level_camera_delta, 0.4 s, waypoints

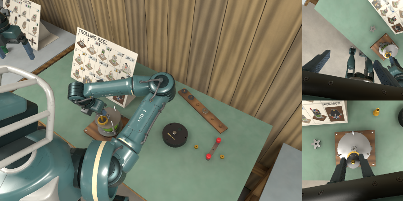R -247 810 624, 16 94 31, 90 -1 -43, 32. L -536 575 723, 0 100 -1, 99 0 -11, 110. Base. Camera 990, -2 77 64, 100 3 0

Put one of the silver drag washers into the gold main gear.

R500543500500500500490 L500500500 B500500500
